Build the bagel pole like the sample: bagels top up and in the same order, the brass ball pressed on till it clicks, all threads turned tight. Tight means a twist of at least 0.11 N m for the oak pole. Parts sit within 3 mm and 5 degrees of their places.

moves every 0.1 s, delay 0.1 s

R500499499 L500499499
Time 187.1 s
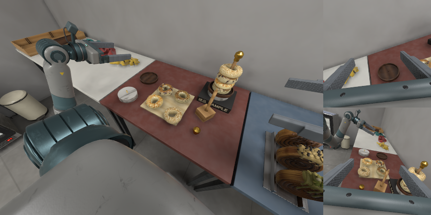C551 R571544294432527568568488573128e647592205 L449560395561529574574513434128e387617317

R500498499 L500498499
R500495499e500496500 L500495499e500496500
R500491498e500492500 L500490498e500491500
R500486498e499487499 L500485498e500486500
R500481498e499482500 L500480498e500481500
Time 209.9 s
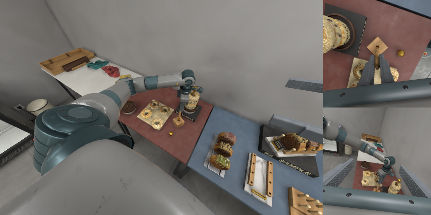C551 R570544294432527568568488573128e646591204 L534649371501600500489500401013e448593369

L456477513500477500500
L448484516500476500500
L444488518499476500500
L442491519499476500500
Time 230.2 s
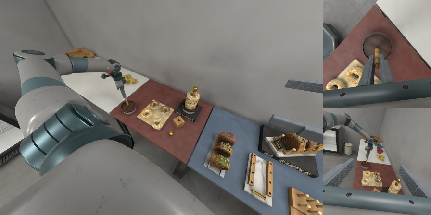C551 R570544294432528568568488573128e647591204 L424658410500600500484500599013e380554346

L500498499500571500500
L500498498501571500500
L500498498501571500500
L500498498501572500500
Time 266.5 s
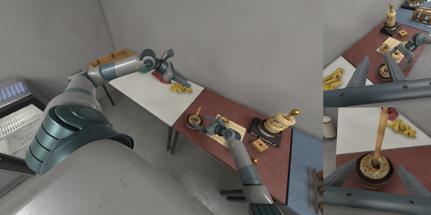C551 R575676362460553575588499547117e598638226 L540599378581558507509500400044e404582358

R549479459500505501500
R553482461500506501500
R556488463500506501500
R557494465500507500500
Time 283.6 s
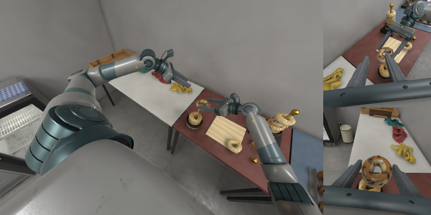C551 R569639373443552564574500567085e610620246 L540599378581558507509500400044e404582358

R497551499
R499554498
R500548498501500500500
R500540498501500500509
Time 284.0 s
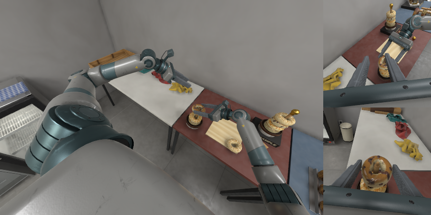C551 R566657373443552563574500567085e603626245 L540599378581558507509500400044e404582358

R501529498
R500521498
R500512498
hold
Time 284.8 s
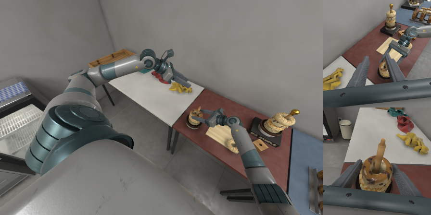C551 R566668373443552564574500567085e600628245 L540599378581558507509500400044e404582358

R500499499500500500529
hold
hold
hold
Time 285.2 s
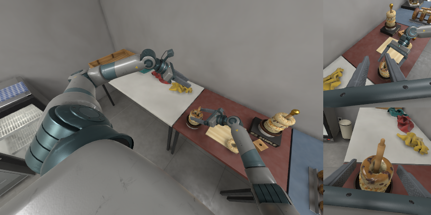C551 R566668373443552564574500567114e600628245 L540599378581558507509500400044e404582358

R500498498
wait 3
R505493493
R512486486500501500500
R523481475500502500500e518502476
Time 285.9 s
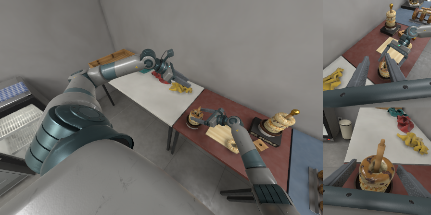C551 R568667371443552564574500567114e602628243 L540599378581558507509500400044e404582358

R532479466500504500500e523504466
R540483459500506500500
R544488455499507500503
R546493453499508500500
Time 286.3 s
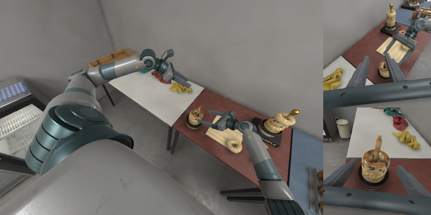C551 R578661361447552566578499563114e608629233 L540599378581558507509500400044e404582358

R548496453499508500500
R548499453500509500500
R549501453500509500500
R549504453500509500500
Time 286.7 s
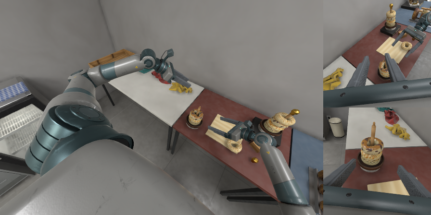C551 R594660346454553571584500555117e616629216 L540599378581558507509500400044e404582358

R549507454499509500500e510497453
R549510455499509500500e507497455
R549511455499509500500
R550515456500510500500
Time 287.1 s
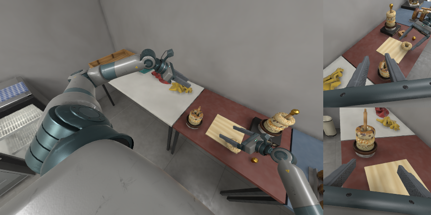C551 R610663331462554575589500545117e620629198 L540599378581558507509500400044e404582359

R549518458500510500500
R546525463499510499500
R540528470499510499500
R528528482499508499500
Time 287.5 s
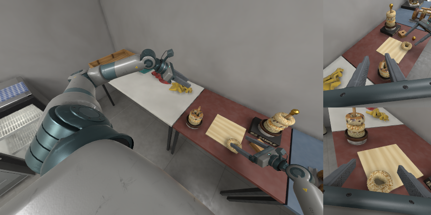C551 R627670318471554579594500535117e621627185 L540599378581558507509500400044e404582359

R516525493499506500500
R506517499
R502508501500502500500
R500502500
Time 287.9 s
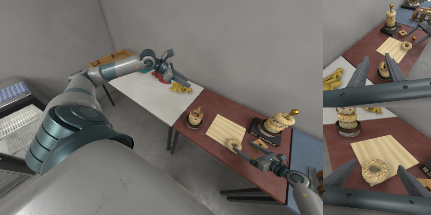C551 R632678315476555580596500529117e619629182 L540599378581558507509500400044e404582359

hold
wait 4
R500499500
hold
hold
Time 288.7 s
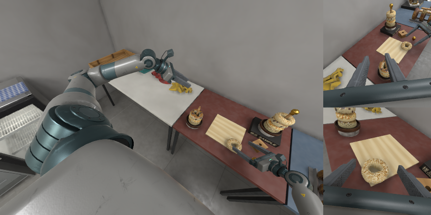C551 R632678315476555580596500528117e619629182 L540599378581558507509500400044e404582359

hold
R498506502
R496514505
R494522509
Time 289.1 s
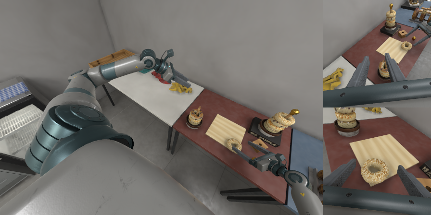C551 R632679316476555580596500528117e618629182 L540599378581558507509500400044e404582359

R494526511
R494524512
R496521510
R497516508
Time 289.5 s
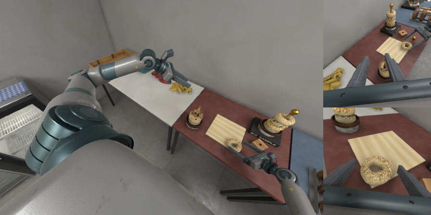C551 R630687320476555580596500528117e615632187 L540599378581558507509500400044e404582359

R498513505
R498508503
hold
hold
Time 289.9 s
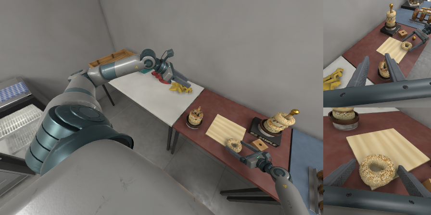C551 R630692322476555580596500528117e613634191 L540599378581558507509500400044e404582359

R500499499500499500471
hold
hold
hold
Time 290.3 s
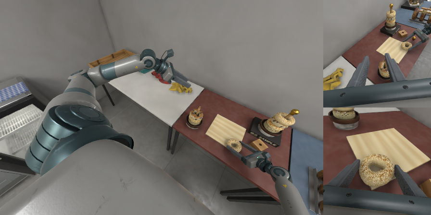C551 R630692322476555580596500529093e613634192 L540599378581558507509500400044e404582359

hold
hold
R500488500501500500495
R498476501501499500500
R492461504500496499500
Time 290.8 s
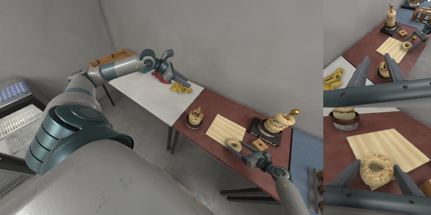C551 R630691322476555580596500529092e613634192 L540599378581558507509500400044e404582359

R485450509500493500500e515488503
R476444515500490500500
R469444520500488500500
R464445524500488500500
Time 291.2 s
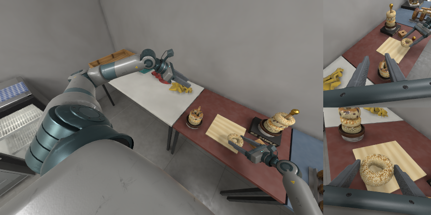C551 R624674326470555578593500536092e618630192 L540599378581558507509500400044e404582359

R461448527501487500500
R458450529501487500500
R457452530501487500500
R455454531500487500500
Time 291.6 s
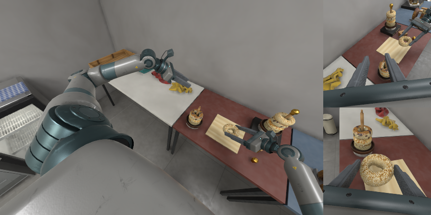C551 R611657335459555573587499550092e623626201 L540599378581558507509500400044e404582359

R455457532500488500500
R455461532500488500500
R458466530501490500500
R465474524501492500500
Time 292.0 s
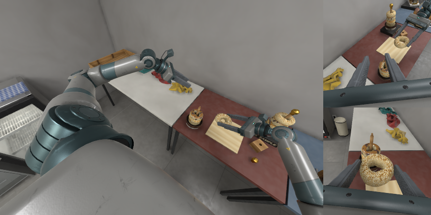C551 R596644346449555566579499562092e624622216 L540599378581558507509500400044e404582358

R474481518500495501500
R484489510500497501500
hold
hold
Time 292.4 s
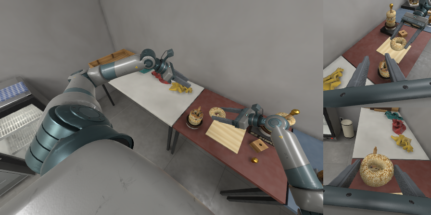C551 R588638353445555562575500567092e623619227 L540599378581558507509500400044e404582358

hold
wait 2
R493498505
R485498512
R474497523e484502527
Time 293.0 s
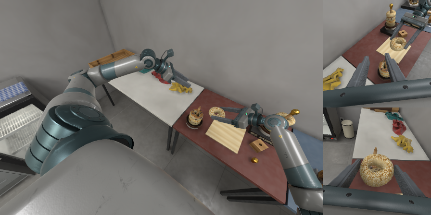C551 R587638353444555562575500567092e622619227 L540599378581558507509500400044e404582358

R465498531
R460498536
R459500537
R465506531
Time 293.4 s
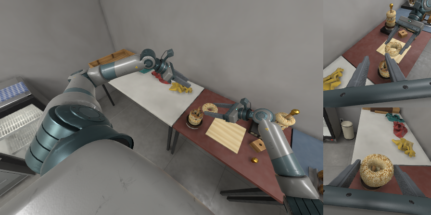C551 R575638364444555562574500567092e615619241 L540599378581558507509500400044e404582358

R474516522
R486530512
R494541504
R498543500
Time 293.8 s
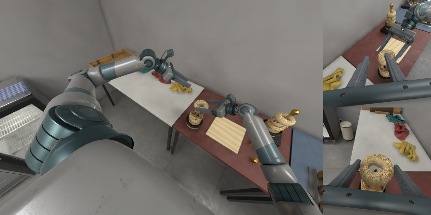C551 R567643372444555562574500567092e610620245 L540599378581558507509500400044e404582358

R500538498
R500529498
R500522498
R500512499
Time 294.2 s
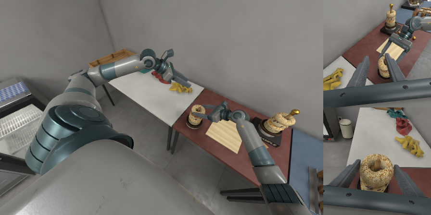C551 R567656372444555562575500567092e605624245 L540599378581558507509500400044e404582358

hold
hold
hold
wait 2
R500499498500500500522
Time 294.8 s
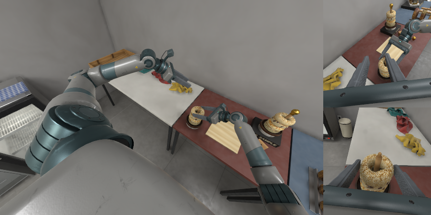C551 R567660372444555562575500567092e604625245 L540599378581558507509500400044e404582358

hold
hold
hold
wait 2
R506492492
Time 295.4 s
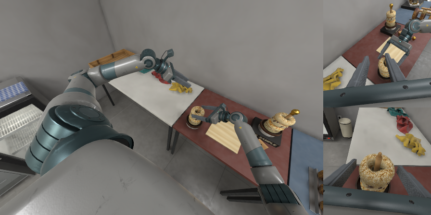C551 R567660372444555562575500567114e604625245 L540599378581558507509500400044e404582358

R513486485500501500500
R525481472500505500500e518503472
R535483462500509500500e521508457
R543488453500513500500
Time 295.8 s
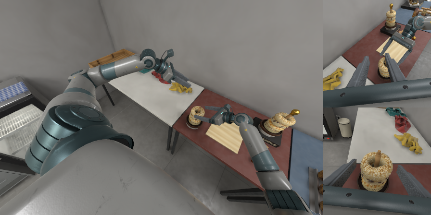C551 R572656367446555564577500564114e608625240 L540599377581558507509500400044e404582358

R546494449500515500500
R548499448500516500500
R547504447500516500460
R548506447500516500460
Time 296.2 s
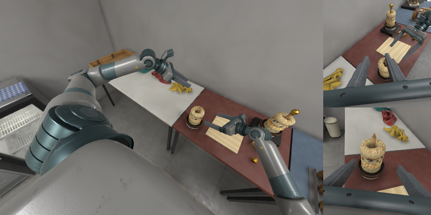C551 R587654351459556572587500550109e615629220 L540599378581558507509500400044e404582359

R548508447500515500460
R549510447500515500476
R549511447500516500500
R549513448500516500500
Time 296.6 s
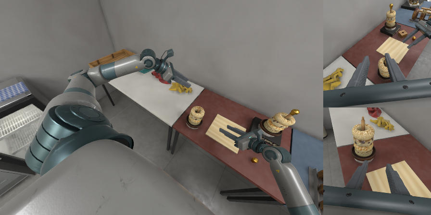C551 R606658331475556579595500531050e618630193 L540599378581558507509500400044e404582359

R549514448500516500500
R549515449500517500500
R550516449500517500500
R549518449500517500500
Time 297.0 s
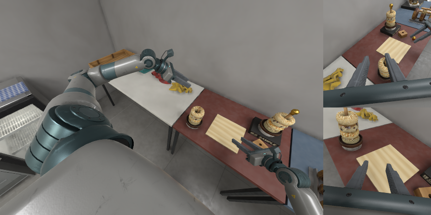C551 R620662316488556582599500514050e618629178 L540599378581558507509500400044e404582359

R550520450500517499500
R551523451500518499500
R551525453500519499500
R550528458500519500500
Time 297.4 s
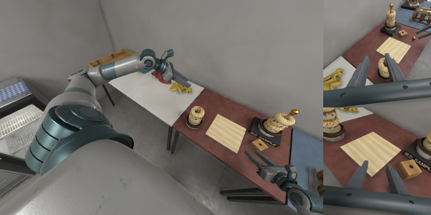C551 R637669300505556583600500494050e614628163 L540599378581558507509500400044e404582359

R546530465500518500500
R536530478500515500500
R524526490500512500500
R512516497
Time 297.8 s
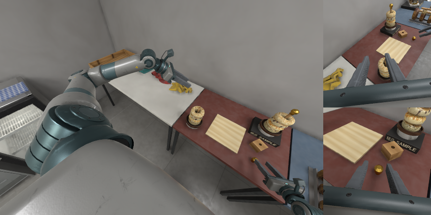C550 R652679289520556580597500475050e607630156 L540599378581558507509500400044e404582359

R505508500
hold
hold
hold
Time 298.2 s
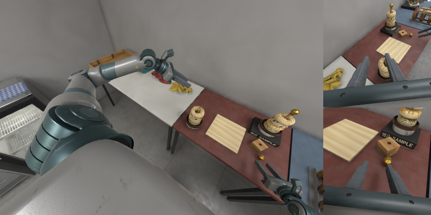C551 R654682289524556579596500471050e603633158 L540599378581558507509500400044e404582359

R508499503
R518499507
R529500512
R533504515500501499500
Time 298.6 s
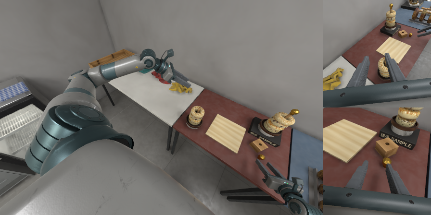C550 R658682291524556579596500471050e605633160 L540599378581558507509500400044e404582359

R529512519
R522520521
R514524520
R508523517
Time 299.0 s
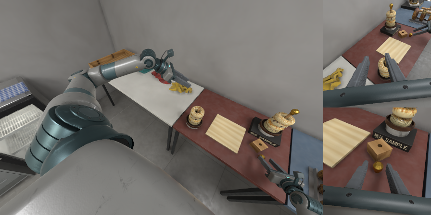C551 R667687297525556579595500470050e611632168 L540599378581558507509500400044e404582359

R505519513
R503515510
R502509506
hold
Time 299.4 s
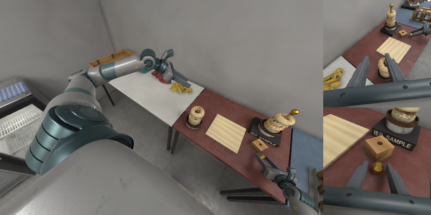C551 R669694302525556579595499470050e612633177 L540599378581558507509500400044e404582359

hold
R500499499500500500460
R500499499500500500460
R500499499500500500460
